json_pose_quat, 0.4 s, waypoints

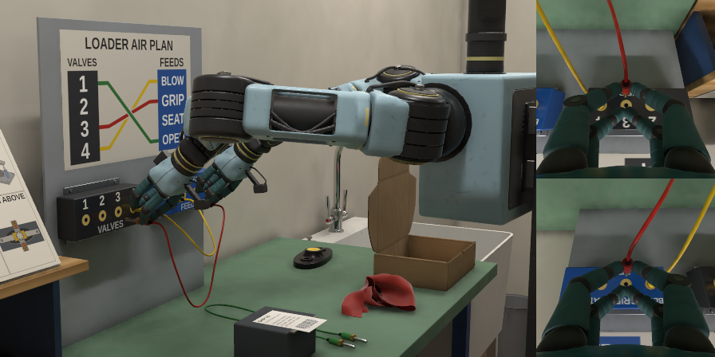R 671 -24 1157, 71 7 -71, -10 99 0, 7, tips 19 -9 130, 19 14 130, -19 5 130, -19 -6 130. L 650 196 1157, 70 8 -71, -11 99 0, 7, tips 19 12 130, 19 -11 130, -19 -7 130, -19 4 130. Base. Camera -412 1306 1444, 56 -81 -15, -82 -57 0
{"right": {"position": [0.671, -0.024, 1.157], "rotation": [0.384, -0.047, 0.922, 0.018], "gripper": 0.007, "thumb": [0.019, -0.009, 0.130], "index": [0.019, 0.014, 0.130], "middle": [-0.019, 0.005, 0.130], "ring": [-0.019, -0.006, 0.130]}, "left": {"position": [0.650, 0.196, 1.157], "rotation": [0.383, -0.048, 0.922, 0.022], "gripper": 0.007, "thumb": [0.019, 0.012, 0.130], "index": [0.019, -0.011, 0.130], "middle": [-0.019, -0.007, 0.130], "ring": [-0.019, 0.004, 0.130]}, "base": [0.000, 0.000, 0.000]}

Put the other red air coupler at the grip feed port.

{"right": {"position": [0.673, -0.024, 1.160], "gripper": 0.000, "thumb": [0.019, 0.001, 0.126], "index": [0.022, -0.002, 0.123], "middle": [-0.019, -0.009, 0.123], "ring": [-0.019, 0.007, 0.123]}, "left": {"position": [0.651, 0.197, 1.160], "rotation": [0.382, -0.045, 0.923, 0.020], "gripper": 0.000, "thumb": [0.018, 0.003, 0.126], "index": [0.021, 0.004, 0.123], "middle": [-0.019, 0.008, 0.123], "ring": [-0.019, -0.010, 0.122]}}
